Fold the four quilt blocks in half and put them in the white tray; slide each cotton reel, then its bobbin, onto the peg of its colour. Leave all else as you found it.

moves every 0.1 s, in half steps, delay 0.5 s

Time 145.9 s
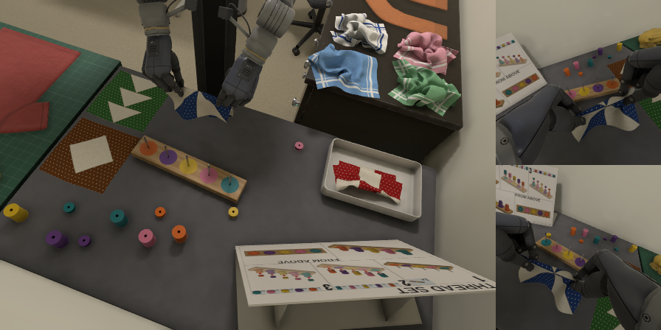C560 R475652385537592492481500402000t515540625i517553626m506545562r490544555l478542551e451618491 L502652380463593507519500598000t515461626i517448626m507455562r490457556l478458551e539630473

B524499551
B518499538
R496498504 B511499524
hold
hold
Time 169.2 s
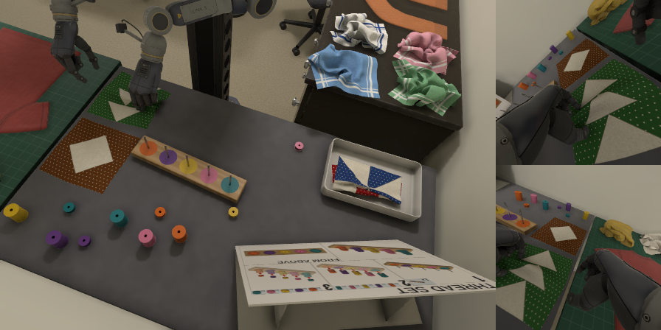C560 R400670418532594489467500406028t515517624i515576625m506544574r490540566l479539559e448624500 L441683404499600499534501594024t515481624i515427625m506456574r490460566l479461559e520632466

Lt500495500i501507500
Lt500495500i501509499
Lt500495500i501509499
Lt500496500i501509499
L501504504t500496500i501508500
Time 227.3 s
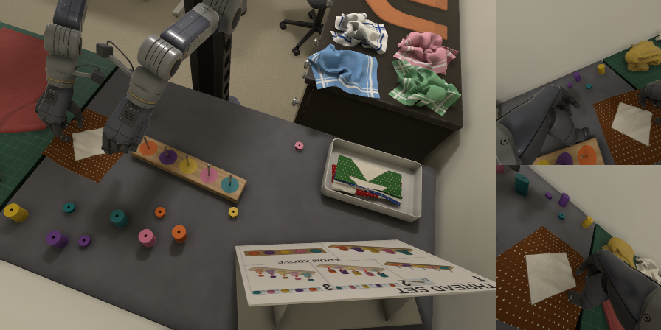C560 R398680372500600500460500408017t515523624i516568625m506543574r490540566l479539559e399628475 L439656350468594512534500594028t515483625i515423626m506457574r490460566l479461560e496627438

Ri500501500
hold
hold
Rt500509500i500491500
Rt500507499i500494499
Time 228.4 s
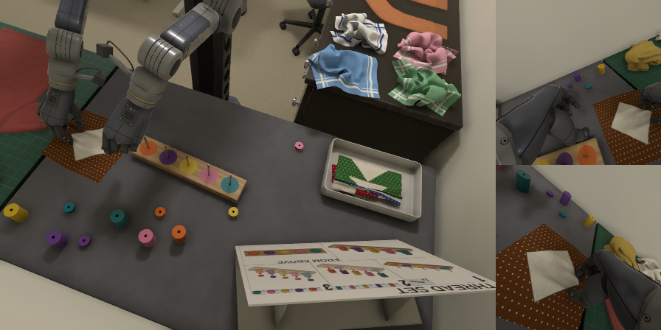C560 R398683372500600500460500408012t515527624i516564624m506544573r490540566l479539559e399628475 L439656350468594512534500594028t515483625i515423626m506457574r490460566l479461560e496627438

Rm500500497r500500497l500500498
Rt502516494i503484494m500500497l500500498
Rt502511496i502490496m500500497r500501497l500501498
Rt501507498i501494498m500500497l500501498
Rt501504500i501497500m500500497
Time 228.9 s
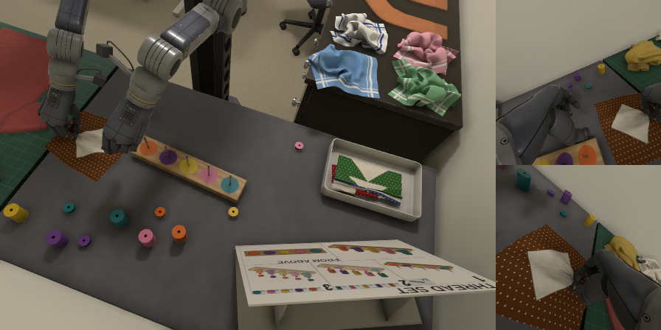C560 R398683372500600500460500408000t515540621i517553622m506544569r490540561l479540555e399628475 L439656350468594512534500594028t515483625i515423626m506457574r490460566l479461560e496627438

Rt501506499i501495499m500501498r499501499l500501499
Rt501510497i501491497
Rt501512496i501490496r499502499
hold
Rt502512496i502489496
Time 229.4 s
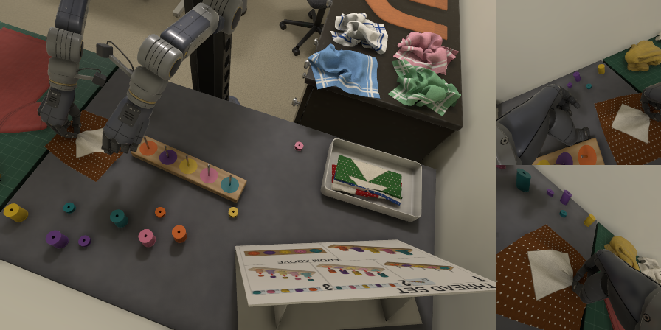C560 R397683372500600500460500408000t515540622i517552623m506544564r490541557l478541552e399628475 L439656350468594512534500594028t515483625i515423626m506457574r490460566l479461560e496627438

R501502501t502513495
Ri502489495
Ri502489495
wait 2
R499498501499500496500 L496500504
R499494501496500490500 L492500509499500499500
R497492503491500486500 L487504513
R499488504491500483500 L483506514500500497500
R499486504493500482500 L480508517500500497500
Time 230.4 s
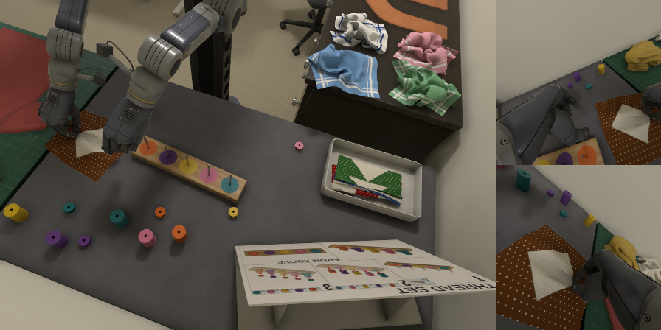C560 R398683372500600500460500408000t515540623i517551624m506545563r490543556l478542551e399628475 L439656350468594512534500594028t515483625i515423626m506457574r490460566l479461560e496627438

R497488503491500480500 L479510516
R497490503491500480500 L480516514499500499500
R497492503491500480500t501499502i499501502m500498512r500498510l501497509 L480520517
R497492503490500482500 L480522517499502499500
R499494504491500483500t501501502i500499501 L479524516
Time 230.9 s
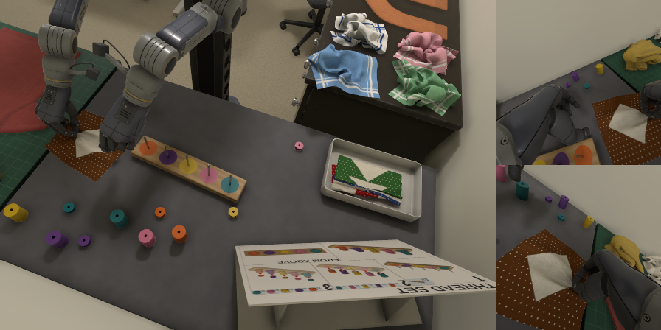C560 R397682372510599496460500408000t514542622i517550623m506545563r490543556l478542551e399629478 L436657352469594511534500594028t515483625i515423626m506457574r490460566l479461560e496627439

R500494503494500483500t501502500i500497499m500501502l500500502 L477528517499502499500
R499496501496500484500t502509497i502489496m500501498r500500499l500501498 L480530517500502497500
R499496501496500490500t502513495i502486495m500500497r500500497l501500497 L489518511
Rt502505498i501495498m500500497l501501497 L496504504
Rm500500497r500500497l501500497
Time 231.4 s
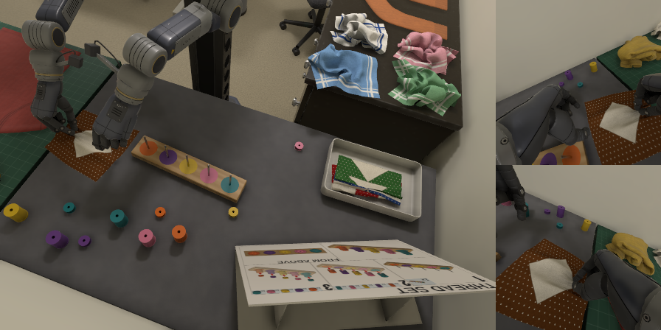C560 R397679372527595488460500408000t514540624i516553626m506543572r490541564l479539558e400630481 L431662356471595511534500594028t515483625i515423626m506457574r490460566l479461560e496627441

Rt502503499i501498499m500500497r500500497
Rt501504499i500501500m500500499r500500499l500500499
Rm500500502r500500502l500500502
Rm500500503
Ri500502500r500500503l500500502
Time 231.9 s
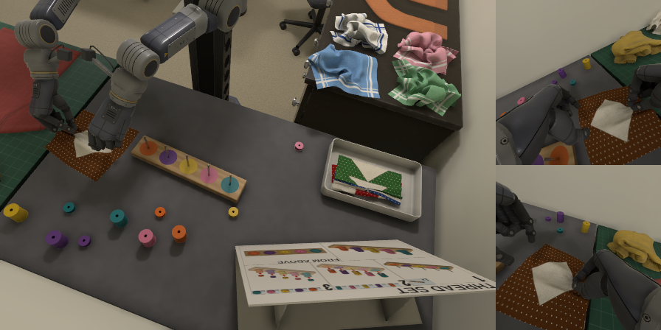C560 R397678372538591484460500408000t514541624i517550625m506544572r490541563l479539557e400630483 L426668359472595511536500593028t515483625i515423626m506457574r490460566l479461560e495627442

Rt501504499m500500502l500500501
Rl500500501
hold
hold
hold
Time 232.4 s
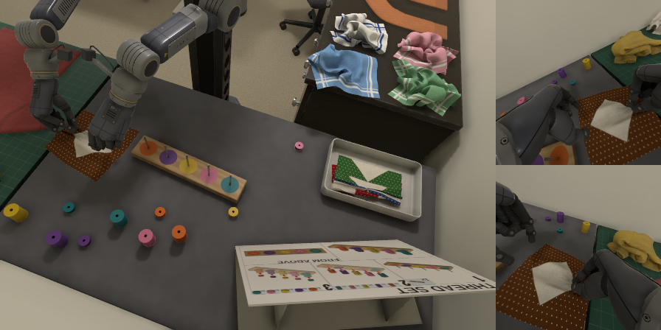C560 R397678372538591484460500408000t514538625i517549625m506544572r490540564l478539558e400630483 L426667359472595511535500593028t515483625i515423626m506457574r490460566l479461560e495627442

hold
hold
Ri500502500
hold
hold
Rt501503499
hold
hold
Rt501504499
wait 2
R501496501 L500502503t500505500i500495500
R501494501499500499500 L497506506
R501492501499500496500 L493514507499502499500
R500490503497500494500 L489518509i500499500
R500488503497500494500 L489518509499502499500
R501488501497500494500 L490518510499504499500
R501490501499500496500 L492516509499504499500
R501492501t500503499i500502500 L493512507
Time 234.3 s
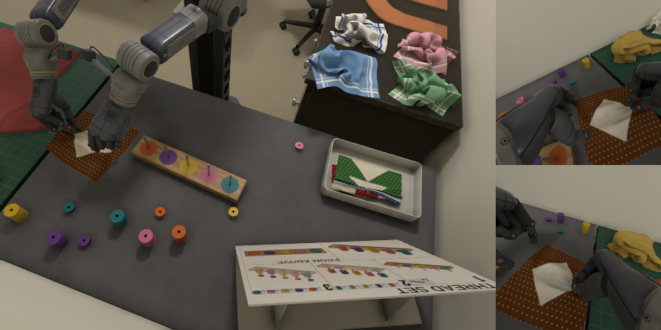C560 R397677372538591483460500408000t514538625i518550625m506544573r490540565l478539558e400630483 L426669360472595511536500593034t515487625i515419626m506457574r490460566l479461560e495627442

R501494501499500499500 L496504504499500499500
L500500503
hold
Rt501504499
Rm500500499
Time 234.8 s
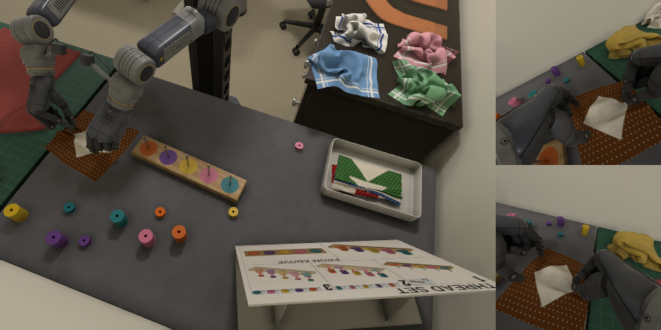C560 R397675372542589482460500408000t514538625i518550625m506544573r490540565l478539558e400630483 L423674361474596511538500592036t515488625i515419626m506457574r490460566l479461560e495627442

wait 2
R503498503501500501500t501499499i500506501 L501500501501500501500
R503498506503500506500t500487500i498518503m500500501 L503498500
R503498506503500508500t500477500i498525501m500500502r500500501l501500501 L506498500501500504500
R503500503504500510500t500478500i498527500 L504498501501500507500
R504500501504500510500 L504498501501500507500
R503500500503500508500 L506496500503500506500
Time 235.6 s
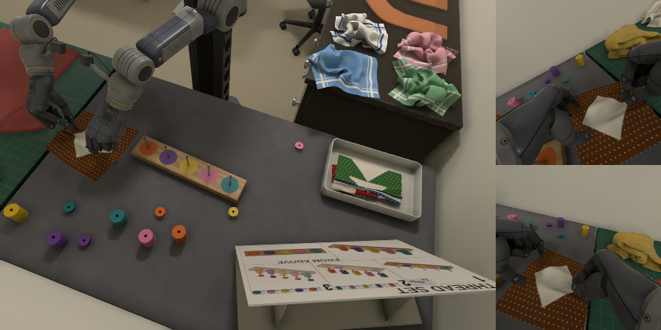C560 R397674372543588481460500408000t514538625i518550625m506544572r490540565l478539558e400630483 L422674362475596510538500592036t515488625i515419626m506457574r490460566l479461560e494627442

R503500500503500508500t501499500i500502499 L506498500503500506500
R501502501503500508500 L504498499501500507500
R501502501504500507500 L504498499501500507500
R504504501504500507500t500501500i499499500 L506498500503500506500
R503506500501500507500 L504498501501500504500
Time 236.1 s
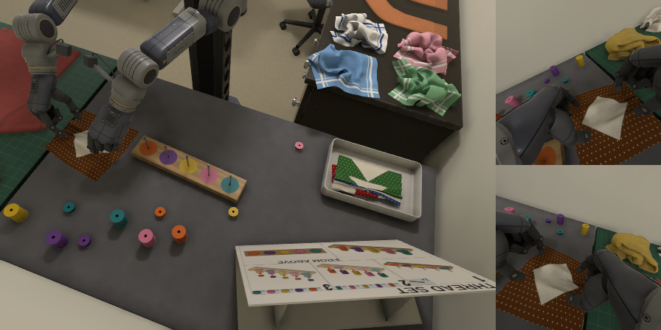C560 R397675373535592485460500408032t514514624i516579626m506544574r490541566l479539559e400630483 L423674361470595513538500592036t515488625i515419626m506457574r490460566l479461560e495628443

R501510501501500507500 L503498503501500504500
R501512501t500501500i500499500
R501514501501500501500
R501518501 L501500501
R501518501
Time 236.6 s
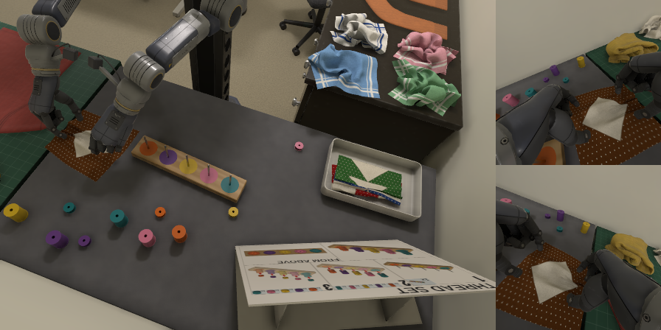C560 R398676373529595488460500408031t515515624i515579625m506544574r490541566l479539559e400630482 L424674361465593514538500592036t515488625i515419626m506457574r490460566l479461560e496628443

R501516501
R501512501
R500508503
R500504503
hold
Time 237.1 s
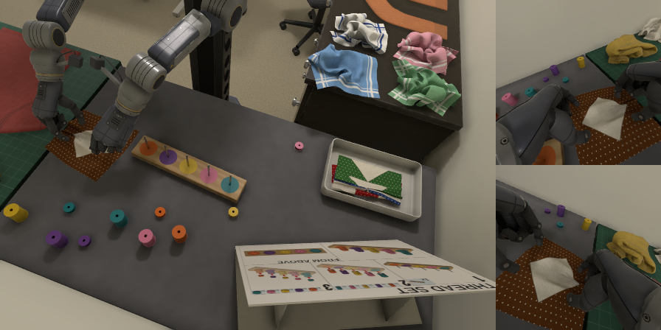C560 R398680373527596489460501408030t515516624i515578626m506544574r490541566l479539559e400630481 L424674361464592515538500592036t515488625i515419626m506457574r490460566l479461560e497628443

hold
Rt500505500i500495500
hold
Ri500495500
Rt500504500i500494500
Rt500504500i500494500
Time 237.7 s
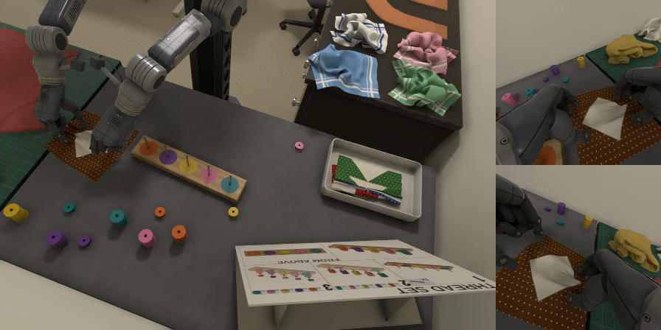C560 R398683373527596488460500408030t515516624i515578626m506544574r490541566l479539559e400630481 L424674361464592515538500592036t515488625i515419626m506457574r490460566l479461560e497628443

Rt500504500i500494500
Rt500504500i500493499
Rt500504500i500492499
Rt499504500
Rt499504500i500495500
Rt499505500i500496500
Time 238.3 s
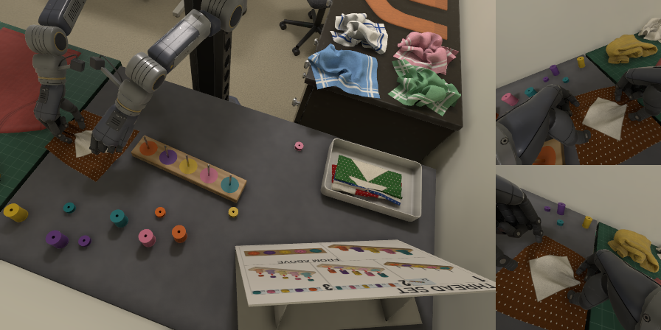C560 R397683373527596488460500408022t515521624i515573626m506544574r490541566l479539559e400630481 L424674361464592515538500592036t515488625i515419626m506457574r490460566l479461560e496628443

Rt499505500i500496500
Rt499506500i500495500
Rt499507499i500495500
Rt500508499i501495500
Rt499508499i500495500
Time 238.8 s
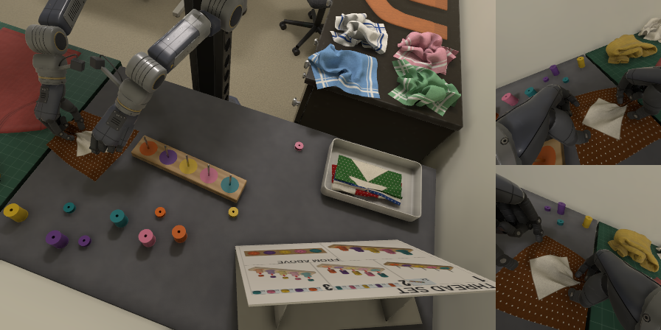C560 R397683373527596489460500408014t516525625i515565625m506544574r490541566l479539559e400630481 L424674361464592515538500592036t515488625i515419626m506457574r490460566l479461560e496628443

Ri500495500
Rt499506500i501495500
Rt499506499i501494499
Rt499507500i501494499
Rt499508499
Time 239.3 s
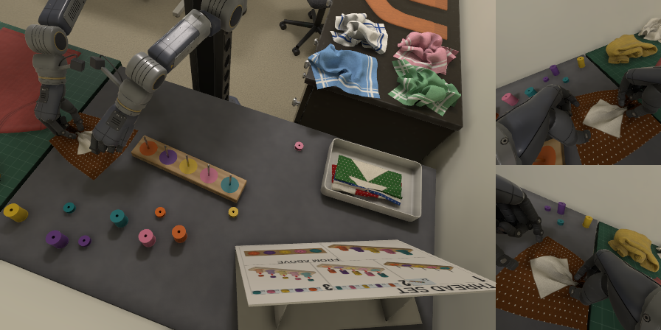C560 R398683373527596489460501408006t516530625i516558626m506544574r490541566l479539559e400630481 L424674361464592515538500592036t515488625i515419626m506457574r490460566l479461560e496628443

Rt499508499i500495499
Rt499510499
Rt499509499i500499500
Rt500513496i501492497
Rt501521492i503482493m500500497r500500497l500500498
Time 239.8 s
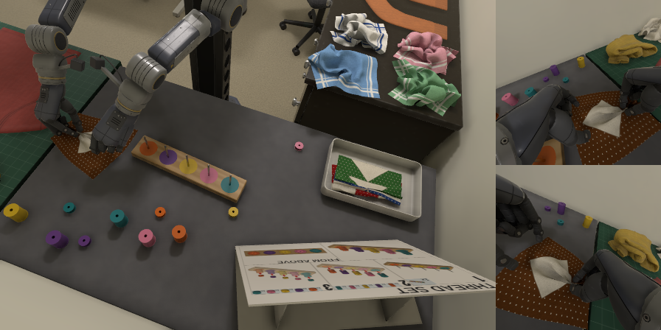C560 R398683373527596489460501408000t516534625i517552626m506544574r490541566l479539559e400630481 L424674361464592515538500592036t515488625i515419626m506457574r490460566l479461560e496628443

Rt502528487i505474487
Rt502528488m500500497r500500497l501500497
Rm500500497r500500497
Rm500500497l501501498
Rm500500497r500500497l500500498
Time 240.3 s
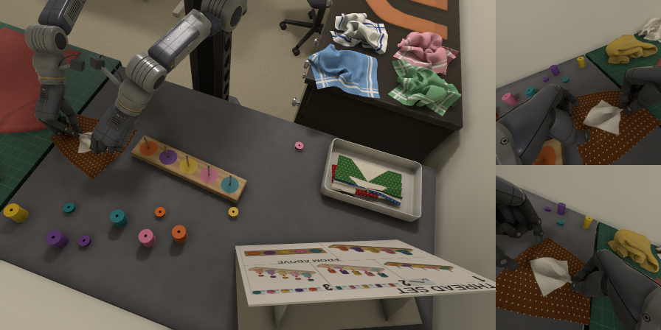C560 R398683373527596489460500408000t516538626i516552626m506544574r490541566l479539559e400630481 L424674361464592515538500592036t515488625i515419626m506457574r490460566l479461560e496628443

Rm500500497l500500498
Rm500500497r500501497l500500498
Rt502525489i504478489m500500497l500501498
Rt503524490m500500497r500501497l500501498
Rt503526489i504477488m500501498l500501498
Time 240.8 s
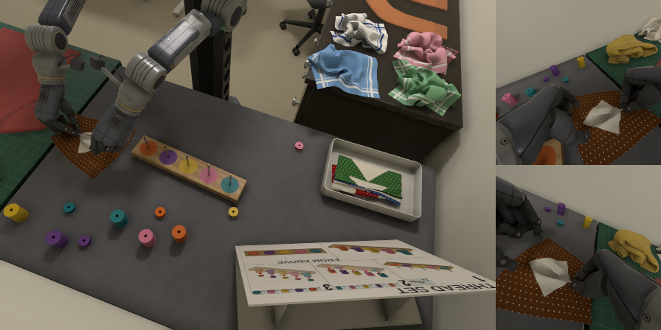C560 R397682373527596488460500408000t516540625i517549625m506544569r490540561l479540556e400630481 L424674361464592515538500592036t515488625i515419626m506457574r490460566l479461560e496628443

Rm500501498r500501498
Rl500501499
Rr499502499
Rt504525489
hold
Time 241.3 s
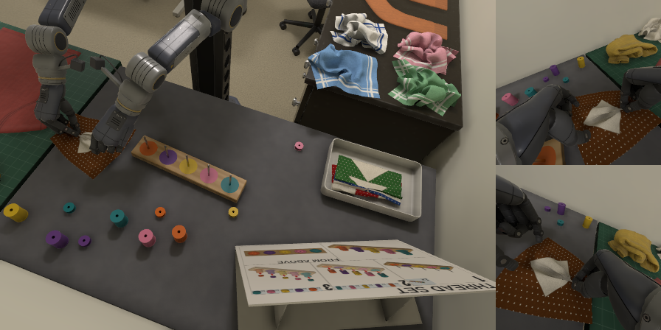C560 R398683373527596489460500408000t514541625i517549625m506544564r490541557l478541552e400630481 L424674361464592515538500592036t515488625i515419626m506457574r490460566l479461560e496628443

hold
R500500503499500499500 L500498503499500499500
R500496503499500496500 L499498501499500496500
R500492503497500494500 L497500503499500496500
R501488501496500493500t503522491i503480490 L497500503497500494500
R500488503494500492500t503515495i502487495 L497500503497500494500
R500488503496500490500t503513496i502489496 L496500504497500494500
R499488501496500490500t503515495i501486494 L497502503497502494500
R499488501496500490500t503519493i500484492 L497502503497502494500
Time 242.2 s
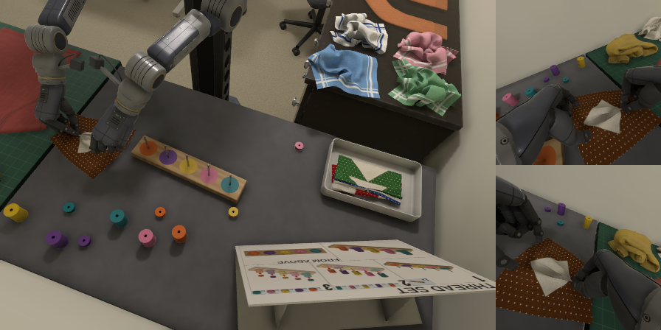C560 R398683373528595488460500408000t514541625i518549625m506545563r490543556l478542551e400630482 L424674361465593514538500592036t515488625i515419626m506457574r490460566l479461560e496628443

R500488503496500490500t503521492i500482492 L497502503497500494500
R500490503496500490500t502507498i498498499m500499504r500499503l501499503 L496502504497502494500
R501492501t503509497i500496498 L497500503499502496500
R501496501499500496500t502503499i499502500m500499506r500498505l501498504 L499500504
R501496501t503516494i502487495m500501500r500500501l501500500 L500500503499500499500
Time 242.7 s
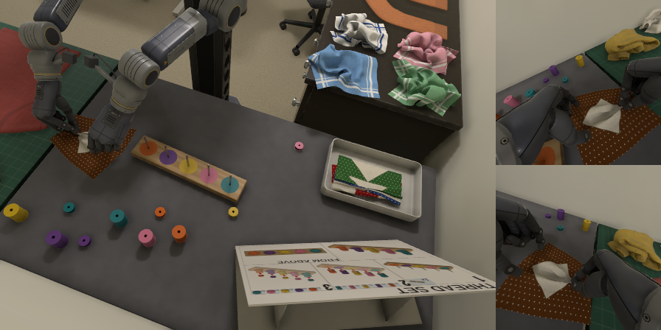C560 R397680373536592484460500408000t514540625i520548625m506545563r490543556l478542551e400630483 L423675362470595512539500592036t515488625i515419626m506457574r490460566l479461560e495628442

Rt502509497i501493498m500500497r500501497l500501498
Rt502505498i501496499m500500497r500501497l500501498
Ri501497499m501500500r500499500l501500500
Rt502504498i501498499m500500503r500499503l501499502
Rt502503499i500501500m500500504r500499504l501499503
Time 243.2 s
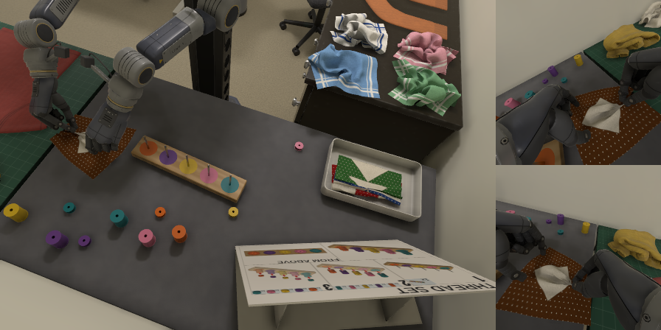C560 R398678373543588482460500408000t513541625i517552625m506544568r490541560l479540554e400630484 L422675362474596511540500592036t515488625i515419626m506457574r490460566l479461560e494627442

Rt502502499i500502500m500500505r500499504l500499504
Rt502503499m500500505r500499504l500499504
Rr500499503
Rt501505499i500502500r500500502
hold
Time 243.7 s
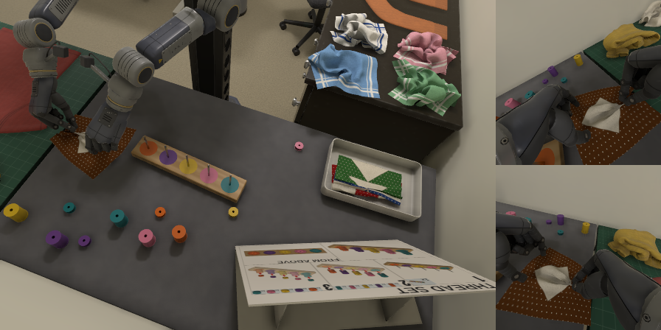C560 R397677373543588482460500408000t513540625i518550625m507544566r490541559l479541553e400630484 L422675362475596511540500592036t515488625i515419626m506457574r490460566l479461560e494627442

hold
Rt501503499
Ri500503501m500500501r500500501
Rl500500501
Rt501504499i500502500
Rt502506498i501498499m500500499r500500499l501500500
Rt501499500i500504501m500499500r500500499 L501508501
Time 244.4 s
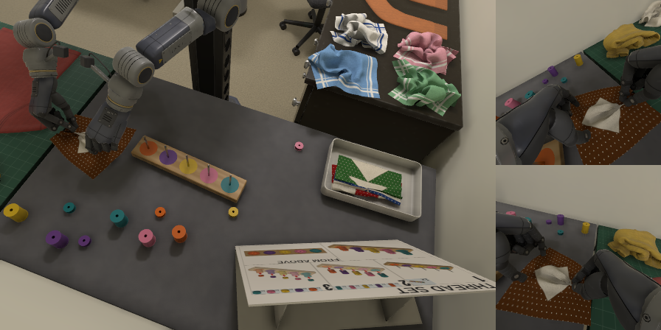C560 R397677373543588482460500408000t513539625i518549625m506544572r490540564l479539558e400630484 L422675362475596511540500592036t515488625i515419626m506457574r490460566l479461560e494627442

R501496501t501486501i498519503m500500501r500500501 L500516503
Rt501477500i498526502l500500501 L500522503
R501494501t501478500i498525500 L500524503
R501494501t500486499i498516497 L501520501
R501494501t500495499i499507498 L501516501
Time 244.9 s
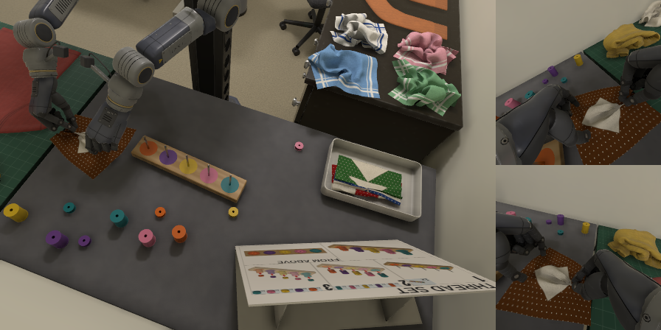C560 R397677373543588482460500408000t513539624i519550625m506544573r490540565l479539559e400630484 L422676362475596511540500592036t515488625i515419626m506457574r490460566l479461560e494627442

R500494503 L501510501
R500494503 L501506501
L501504501
R501496501
Rt500501501i499499500
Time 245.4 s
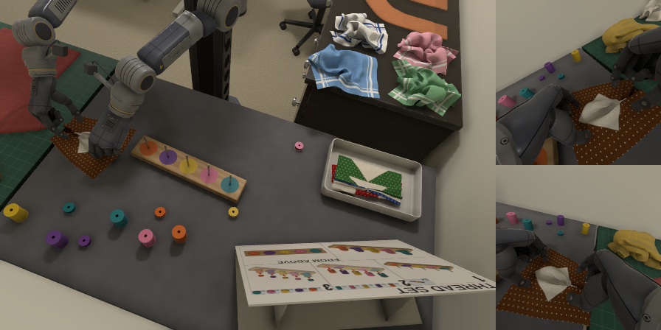C560 R397676373543588482460500408030t515515624i516578626m506544574r490540566l479539560e400630484 L422681362475596511540500592036t515488625i515419626m506457574r490460566l479461560e494627442

hold
hold
hold
Lt500496500i500503500
Lt500495500i500505500
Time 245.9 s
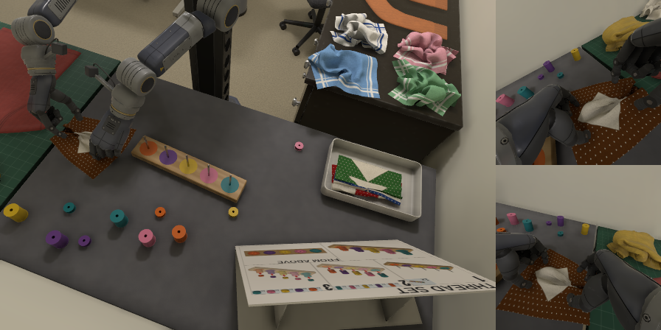C560 R397676373543588482460500408031t515515624i515579626m506544574r490540566l479539560e400630484 L422683362474596511540500592036t515488625i515419626m506457574r490460566l479461560e494627442

Li500505500
Li500505500
Lt500495500i500506500
R501498501 Li500506500
Lt500500499i500506500
Li500506500
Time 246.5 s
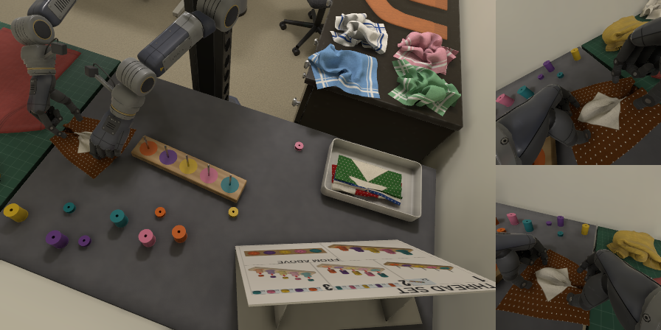C560 R397675373543588482460500408030t515516625i515578626m506544574r490540566l479539560e400630484 L422683362475596511540500592033t515487625i515422626m506457574r490460566l479461560e494627442

Li500506500
Li500507499
Li500507499
Li500507500
hold
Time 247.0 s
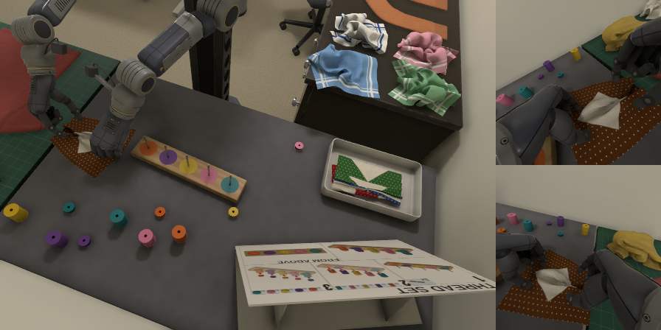C560 R397675373543588482460500408030t515516625i515578626m506544574r490540566l479539560e400630484 L422683362475596511540500592029t515487624i515430626m506457574r490460566l479461560e494627442

Li501505500
Li501508499
hold
Li501507500
Li501506500
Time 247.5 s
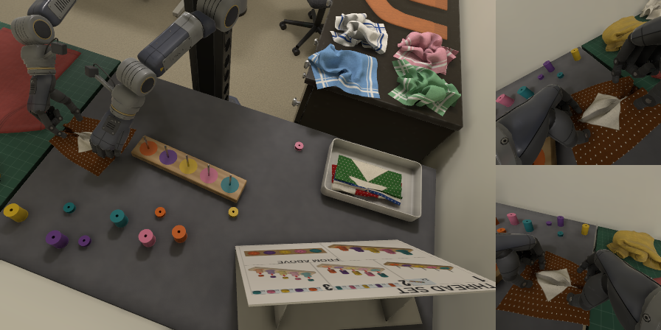C560 R397675373543588482460500408030t515516625i515578626m506544574r490540566l479539560e400630484 L422683362474596510540501592025t515486624i515437626m506457574r490460566l479461560e494627442

Li501507499
Lt500497500
Lt501486499i502513495m500500499r500500499l500500499
Lt502473495i504522489m500500497r500500497l500500497
Lt503463490i506529482
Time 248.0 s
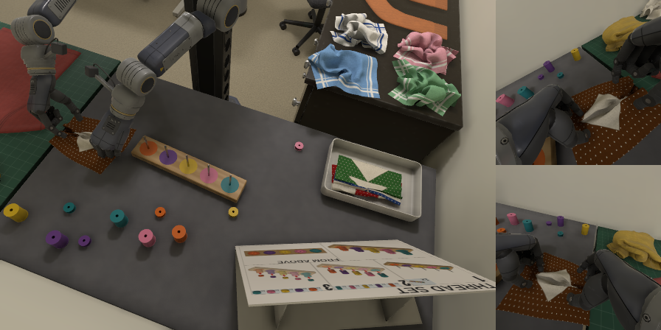C560 R397675373543588482460500408030t515516625i515578626m506544574r490540566l479539560e400630484 L422683362475596510540501592021t515487624i516445626m506457574r490460566l479461560e494627442

Li504520487m500500497r500500497l501500497
Lm500500497r500500497l501500498
Lt502470490i505522485m500500497l500500498
Lt502472491i504520487m500500497r500500497l500500498
Lt501476493i503516490m500500497l500500498
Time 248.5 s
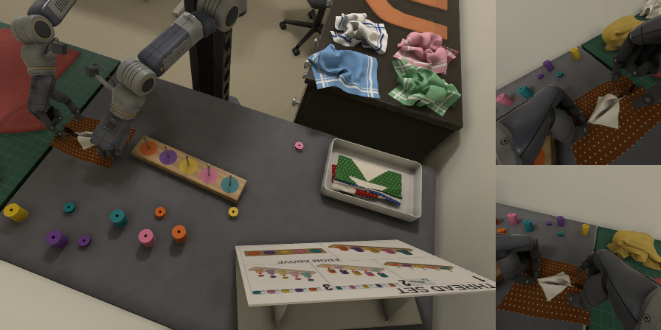C560 R397675373543588482460500408030t515516625i515578626m506544574r490540566l479539560e400630484 L422683362475596511540500592002t516475623i519461621m506456572r490460564l479460558e494627442

Lt502473491i504519488m500500497r499500497l500499498
Lt503470489i505522485m500500497l500499498
Lt503469488i505524484m500500497r500499498l500499498
Lm500499498
Lm500499498r500499499l500499499
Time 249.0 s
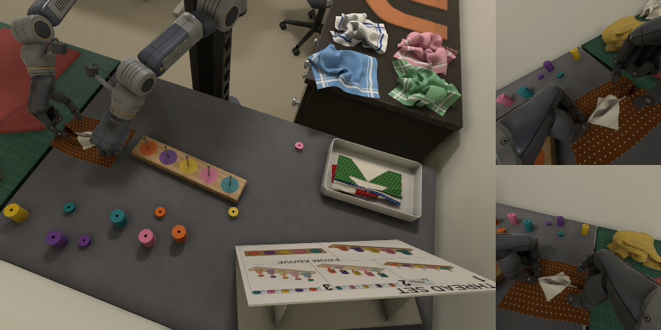C560 R397675373543588482460500408030t515516625i515578626m506544574r490540566l479539560e400630484 L422683362475596511540500592000t516473623i519459622m506456568r491460560l479460554e494627442

Lm500499499r499499499
hold
Lr500498499
hold
hold
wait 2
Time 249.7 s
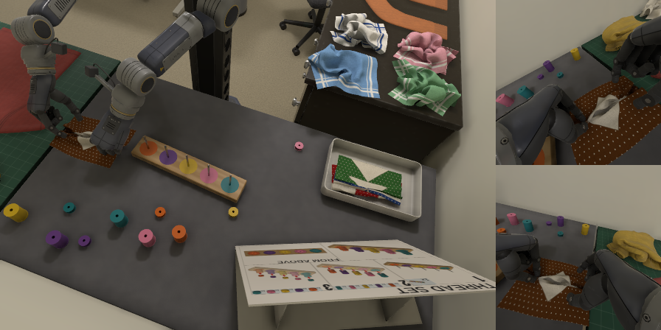C560 R397675373543588482460500408030t515516625i515578626m506544574r490540566l479539560e400630484 L422683362475596511540500592001t516473624i518459622m506455563r490458556l478458551e494627442

R501498501500500503500 L501496501501500501500
R503496500501498504500 L503492500501500504500
R503494500503498506500 L501486499501498507500t502472490i504521486
R503492500503498508500 L503482500503498508500t501480494i503514492m500499499l500500499
R504494501503498508500 L503482500503498508500t501486497i502508496
R503496500503498508500 L503484500504498510500
R503496500503498508500 L501482499504496510500
R501496501503498508500 L501482499503496508500
R501496501504498510500 L503484500503496508500m500501501l500500501
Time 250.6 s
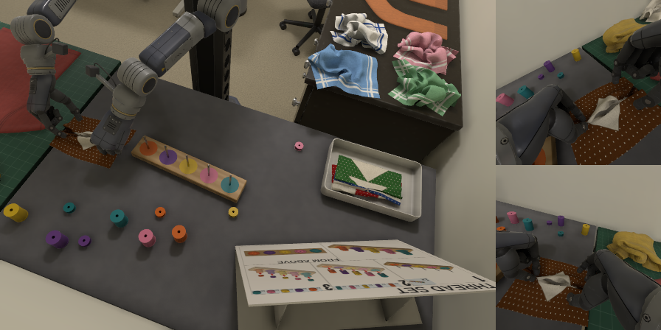C560 R397675373540590483461500408030t515516625i515578626m506544574r490540566l479539560e400630483 L422681362471595512539500592001t516472624i518459622m506455563r490457556l478458551e495627442

R503496500504498510500 L503486500503498508500t501486496
R503496500503500508500 L501486501503498508500
R503498500503500508500 L501486501503496508500
L503490500501496507500l501500500
R501498501501500504500 L500492500501498504500
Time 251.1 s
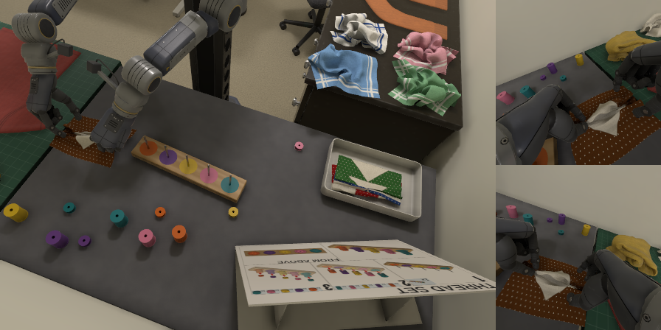C560 R397674373534593486462500407030t515516625i515578626m506544574r490540566l479539560e400630482 L422677361464592514537500593001t515472624i518458622m506454562r490457556l478458550e496628442

L500496500
hold
hold
hold
L503504503
